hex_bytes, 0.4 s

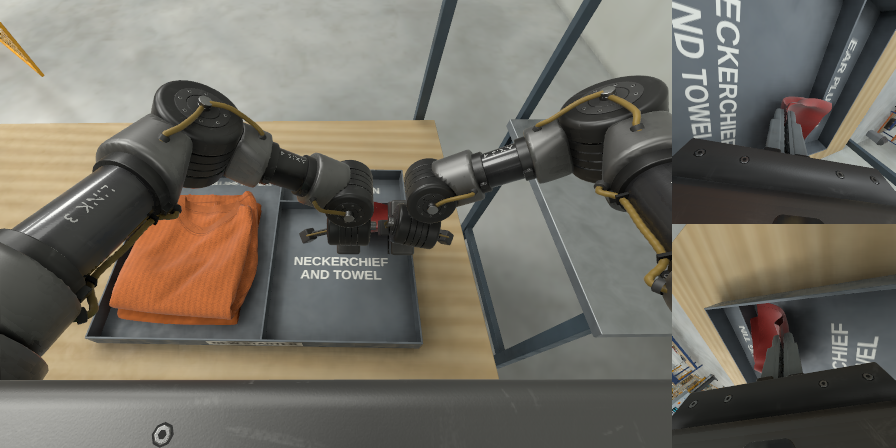R 132 671 406, -2 87 50, -1 50 -87, 3. L 30 672 407, 4 87 50, 1 -50 87, 3. Base. Head 0 58. Camera 746, 0 85 53, 100 0 0

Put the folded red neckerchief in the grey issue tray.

7FE9938948167FD803FF580D6718957E87FE802F59800800800800800
